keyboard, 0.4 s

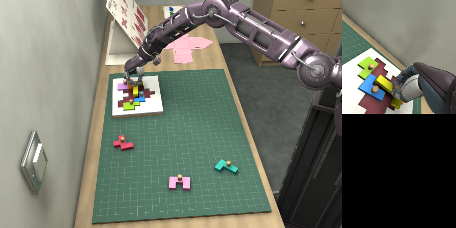R -138 724 982, 2 100 -1, -100 2 -3, 6, tips 13 28 104, 20 46 105, 5 48 105, -9 34 52, -18 33 47. Base. Camera 788, 0 67 74, 100 1 0

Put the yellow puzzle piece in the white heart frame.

> a1 f8 x6
